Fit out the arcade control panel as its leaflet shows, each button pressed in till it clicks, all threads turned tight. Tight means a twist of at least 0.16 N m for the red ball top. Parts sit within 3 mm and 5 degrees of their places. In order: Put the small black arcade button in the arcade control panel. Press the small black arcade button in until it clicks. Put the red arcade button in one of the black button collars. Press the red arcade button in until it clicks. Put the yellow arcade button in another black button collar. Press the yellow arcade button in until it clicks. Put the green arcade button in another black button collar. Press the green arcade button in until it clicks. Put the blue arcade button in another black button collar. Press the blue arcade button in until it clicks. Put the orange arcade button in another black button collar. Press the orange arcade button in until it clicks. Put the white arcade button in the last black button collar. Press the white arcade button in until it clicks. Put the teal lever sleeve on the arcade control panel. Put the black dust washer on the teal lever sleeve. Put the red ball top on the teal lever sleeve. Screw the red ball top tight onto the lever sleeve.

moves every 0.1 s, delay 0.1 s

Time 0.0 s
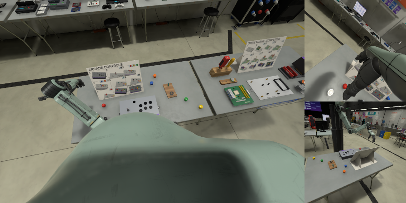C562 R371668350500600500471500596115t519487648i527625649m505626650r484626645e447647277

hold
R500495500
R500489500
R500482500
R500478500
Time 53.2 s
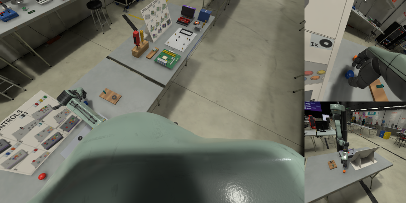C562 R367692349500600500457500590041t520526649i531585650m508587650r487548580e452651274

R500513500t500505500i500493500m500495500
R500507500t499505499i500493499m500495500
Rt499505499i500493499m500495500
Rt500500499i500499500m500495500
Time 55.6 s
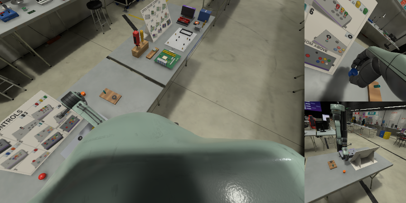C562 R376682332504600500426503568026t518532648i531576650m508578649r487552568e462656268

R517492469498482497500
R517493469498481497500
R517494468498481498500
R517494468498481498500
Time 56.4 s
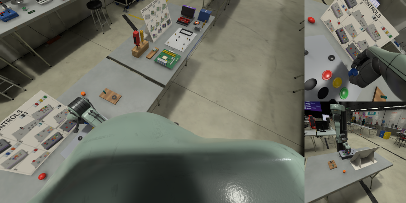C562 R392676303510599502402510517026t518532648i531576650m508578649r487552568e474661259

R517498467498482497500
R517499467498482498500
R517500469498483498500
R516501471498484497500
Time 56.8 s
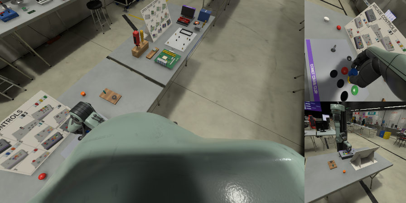C562 R399675289512599504401513489026t518532648i531576650m508578649r487552568e479662255

R513504474498485497500
R510506480499487498500
R507507487499492499500
R504507493499497499500
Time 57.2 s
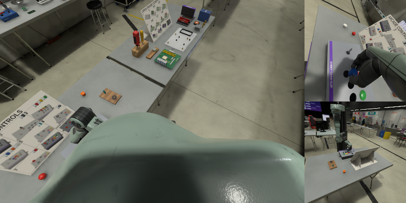C562 R405677279514599506406515469026t518532648i531576650m508578649r487552568e483663251

R502505497
hold
hold
hold
hold
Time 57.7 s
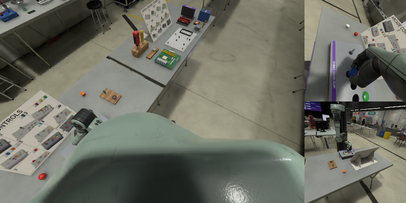C562 R406679277515599505407516467026t518532648i531576650m508578649r487552568e485663250

R502506499
R504512499
R503510499
R500505500
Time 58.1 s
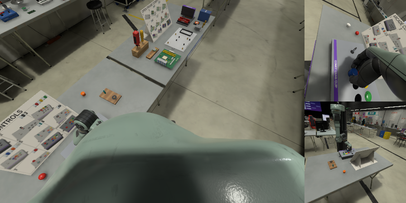C562 R407682277515599505407516468026t518532648i531576650m508578649r487552568e487664249

R498503499
R498502499500500501500
R500502500498500505500
R503502501497500509500
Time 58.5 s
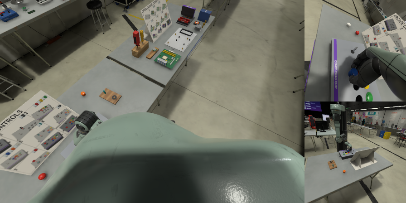C562 R406683277513599505407514467026t518532648i531576650m508578649r487552568e488664248

R503501501498500507500
hold
hold
hold
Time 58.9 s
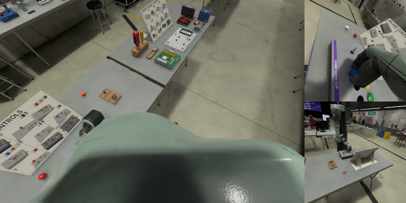C562 R406684277506600502406506467026t518532648i531576650m508578649r487552568e492664246

R502502501499500503500t501509498i499495499m500497499
R504502501498500506500t500503500i500498500m500499500
R503502500498500505500t500499500i500501500m500501500
R500502500
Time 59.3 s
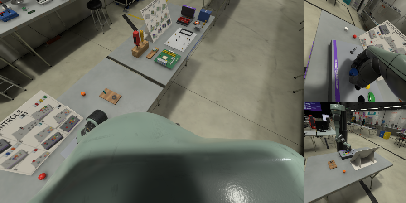C562 R407684277500600500406500467027t518531649i531576650m508579650r487552568e494664244

R500502500t500499500
R500501500i500501500m500501500
R500499500t500497500i500503500m500503500
R500497500t501494500i500509500m500507500r500498503
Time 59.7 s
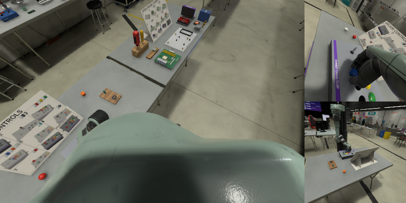C562 R407685277499600500406499467030t518530649i531578650m508580650r487552568e495664243

R500494500t501491500i500512500m500510500r500499506
R499491500t501493500i500511500m500509500r500499506
R493489499499500503500i500506500r500499507
R485490497498500507500t501499500r500498505
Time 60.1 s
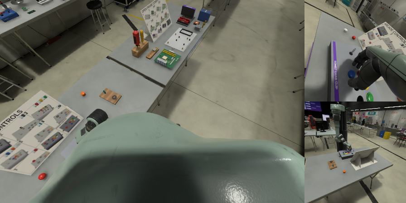C562 R406682277499600500406499467050t519521649i531591650m508591650r487551574e494664244

R481495496497500508500r500498505
R481501497497500508500
R488507498498500505500
R497510499
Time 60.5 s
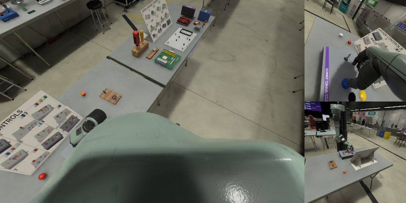C562 R398681276488599496406487467052t519521649i531592650m508592650r487548580e493664245

R501511500
R501511500
R500511500
hold
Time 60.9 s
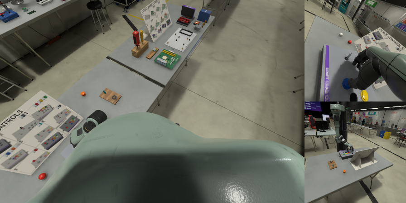C562 R397683276488599496406487467050t519522648i531592650m508592650r487548580e493664244

Rt500497501
R499510500499500502500
Rt500497501
R500508500
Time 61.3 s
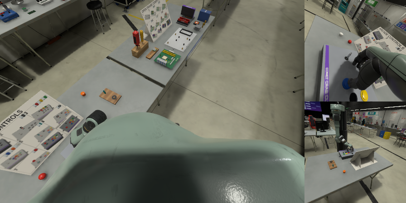C562 R397683276488599496406488467051t520522648i531592650m508592650r487548580e493664245

R500501500t500497501
R499493501t500496501
R499489508
R499489517t500500499
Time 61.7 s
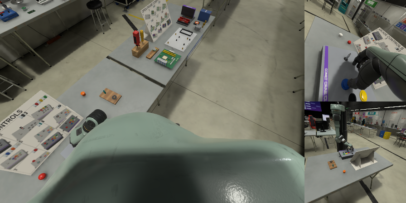C562 R398681276487599496406487467053t520519649i531592650m508592650r487548580e493664245

R496493529500502500500
R492496540500504499500t500502500
R490498546500506499500
R488498548500509499500
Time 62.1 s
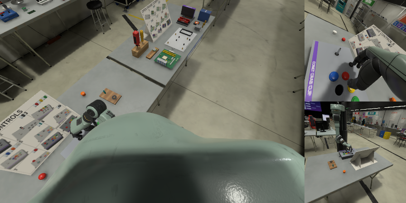C562 R395678291487599496405486471052t520520649i531592650m508592650r487548580e486663251

R487499548500511498500
R485500548501513497500
R483501547501516497500
R482501546501517497500
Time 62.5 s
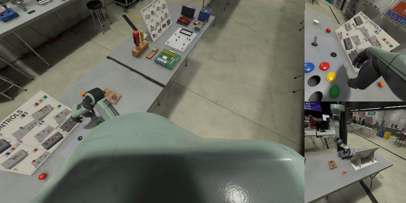C562 R389678312490599497401490489052t520521649i531592650m508592650r487548580e477661263

R480501546501517497500
R479502546501517497500
R478502545501517498500
R476502545501517498500
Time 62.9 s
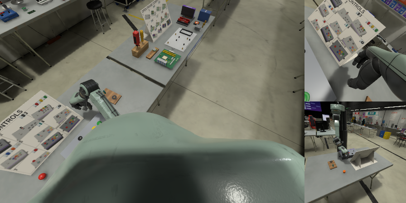C562 R381679333495600498401495515052t520521649i531592650m508592650r487548580e468656274

R474503544502516498500
R473504543502515498500
R472504542501513498500
R472504540501510499500
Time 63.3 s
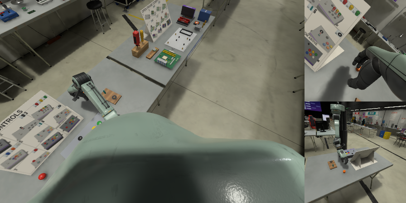C562 R370681353499600499407499537052t520521649i531592650m508592650r487548580e457649284

R472505536502507499500
R475507530502505500500
R481507521
R488507513
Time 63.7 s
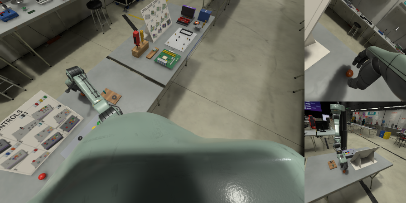C562 R359684368500600499411501546052t520521649i531592650m508592650r487548580e446637296

R493504506
hold
hold
R500500499
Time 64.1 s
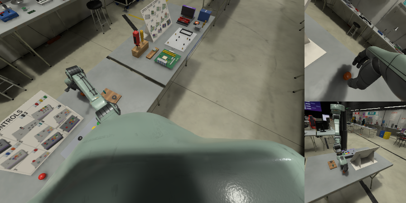C562 R356685371500600500411500546052t520521649i531592650m508592650r487548580e443633298

hold
hold
R500507499t500504500i500496500m500497501
R500514499t500505500i500494500m500496501
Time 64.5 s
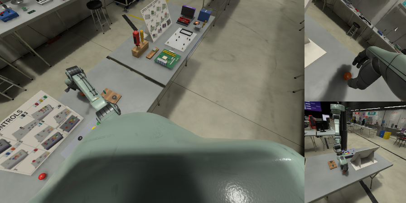C562 R356685371499600500411500546052t520521649i531592650m508592650r487548580e444634298

R500520499t500505500m500495500
R500521500t500505500i500494500m500494500
R501519500t500505500i500494500m500494500
R501513500t500505500i500494500m500494500
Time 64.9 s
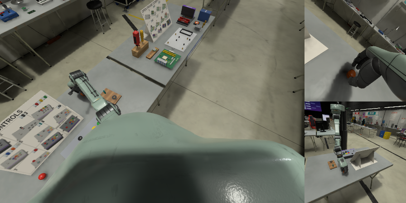C562 R356694370500600500411500546038t520527649i531584650m508585650r487548580e444634298

R500506500t499505500i500494500m500494500
R500501500t499505500i500494500m500494500
Rt500506500i500494500m500494500
Rt500504499i500498499m500498499
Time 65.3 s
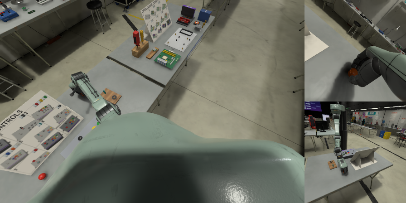C562 R356697371500600500411500546028t519531650i531577651m508579651r487548580e444634298

Rt501509498i499497499m500497498r500500498
Rt501513496i499495498m500495497r500500496
Rt501514496i499494498
Rm500494498r500500496
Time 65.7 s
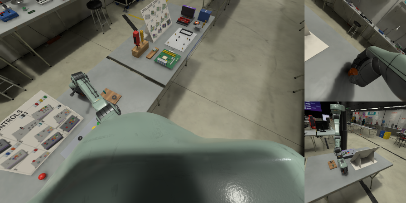C562 R356697370500600500411500546026t519533649i531577650m508578650r487548577e444634298

Rr500500497
Rt501512497r500500497
Ri499493498r500501497
hold
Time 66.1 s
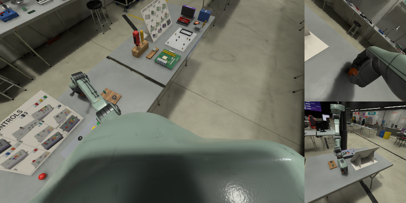C562 R356697370500600500411500546025t519533649i531577650m508578650r487548573e444634298

R501499499r500501497
R504494493
R509489486r500501497
R515485477500499499500
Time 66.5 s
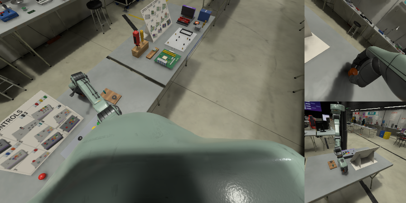C562 R357695368499600500411499546025t519533649i531577650m508578650r487550570e445635296

R519485471500497499500
R522485465500495499500r500502499
R525485460499492497500
R526486457498489496500
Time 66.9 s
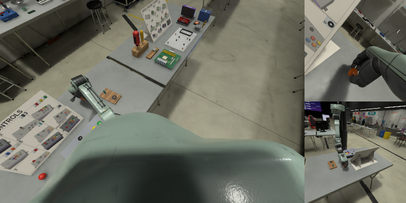C562 R366688355500600501409500541025t519533649i531577650m508578650r487551567e453646286

R527486456498486496500
R528486456498485496500
R528487456498484495500
R527488455498483495500
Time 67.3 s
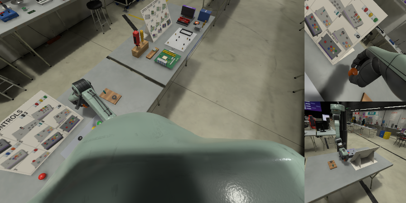C562 R379681335505600501402505522025t519533649i531577650m508578650r487552567e462654277

R527489456498483495500
R528489456498484495500
R528490455498485495500
R529492454498486496500
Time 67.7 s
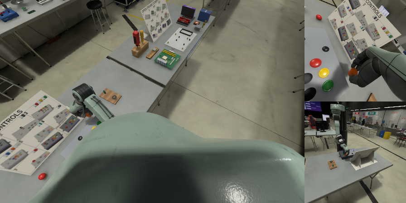C562 R392676315511599503401511497025t519533649i531577650m508578650r487552567e468658269

R529494454498488496500
R527498457499491497500
R525503460499494498500
R519508470498497498500
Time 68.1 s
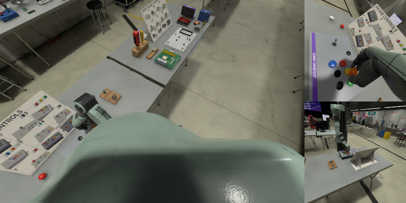C562 R404675296514599504403514481025t519533649i531577650m508578650r487552567e477661259

R511512482
R505511492499499499500
hold
hold
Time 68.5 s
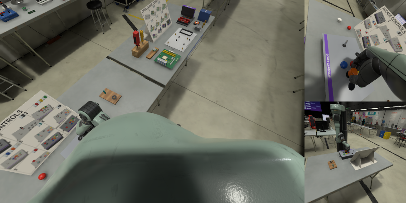C562 R409679289515599504403516479025t519533649i531577650m508578650r487552567e484663252

R500500500
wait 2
R500501500
R502506500
R504511500
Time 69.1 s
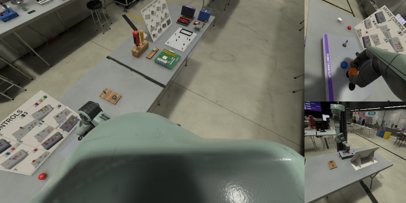C562 R409679289515599503404516479025t519533649i531577650m508578650r487552567e484663252

R503510500
R501505500
R499502500
R498502500500500501500
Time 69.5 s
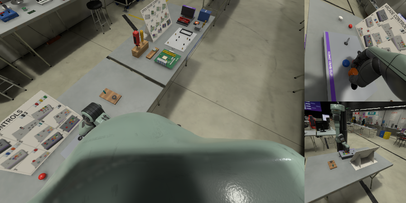C562 R409683289515599503404516479025t519533649i531577650m508578650r487552567e486663250

R500502500499501505500
R503503501498501509500
R504502500499500507500
hold
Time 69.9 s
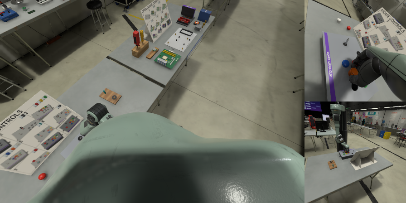C562 R410684289507600501402507480025t519533649i531577650m508578650r487552567e490664248

R500500500
Rt502512497
hold
hold
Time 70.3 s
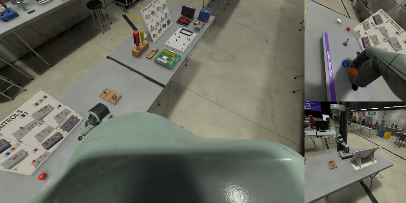C562 R410684289506600502402506479025t520533649i531577650m508578650r487552567e491664247

R502502500499500503500t501506499i499497499m500497499
R503503501498500506500t499500500i500499500m500499500
R502502501499500505500t499499500i500501500m500501500
R501501500
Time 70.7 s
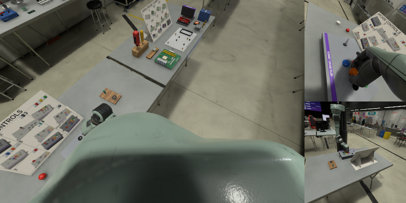C562 R410685289501600500402501479027t520532649i531578650m508579650r487552567e493664245

Rt500499500i500501500m500501500
R500501500i500501500m500501500
R500500500t500495500i500505500m500505500r500500501
R500497500t500493500i500509500m500509500r500498505
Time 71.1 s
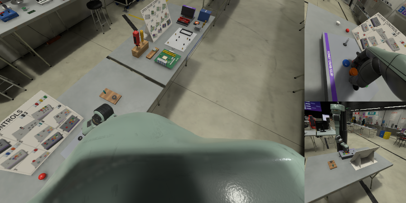C562 R410685289500600500402500479030t520531649i532580650m508580650r487552567e493664244

R500493500t500490500i499511500m500510500r500499506
R499491500t500494500r500499506
R492490499499500504500r500499506
R485490498498500507500r500498505
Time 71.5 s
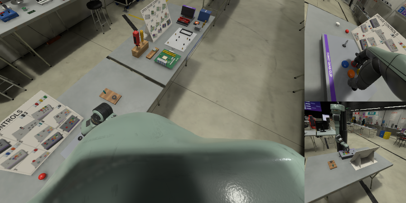C562 R409682289499600500402499479050t519521649i531591650m508591650r487551574e492664245

R481495499498500509500r500498504
R481501499498500509500
R488507499
R496510499r500500501
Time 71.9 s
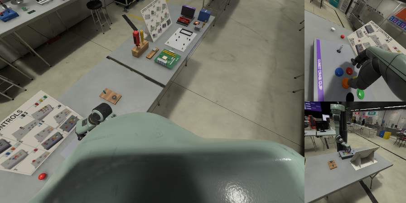C562 R401681288487599497403487479051t519521649i531591650m508591650r487548579e492664246

R500511499
R501511500
R500511500
hold
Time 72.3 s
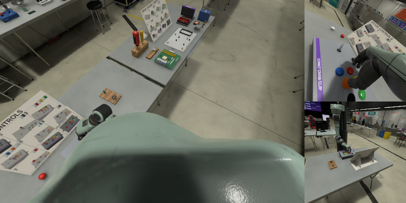C562 R400683288487599497403487479050t519522648i531591650m508591650r487548580e492664246

Rt500498501
hold
R500508499t500498501
R500501499
R498493499t500497501
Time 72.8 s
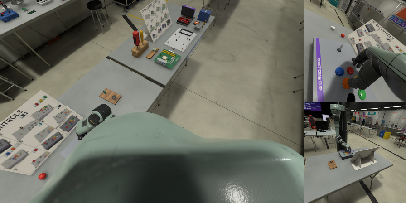C562 R400683288488599498403488479050t519522649i531591650m508591650r487548580e491664246

R491489497t501497500
R484490493t500500499
R473494487
R464498481
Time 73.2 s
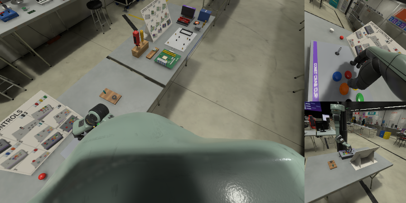C562 R397679286487599497403487479053t519520649i531591650m508591650r487548580e490664247

R459500476500499500500
R458500472501499499500
R459501469501500499500
R462502466500500499500
